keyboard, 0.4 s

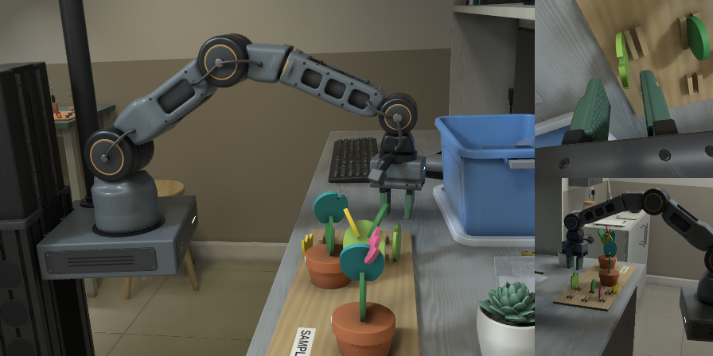R 231 385 1071, 0 100 0, -92 0 38, 32. Base. Camera 498, -1 28 96, 100 5 0

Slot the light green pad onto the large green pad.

> f28
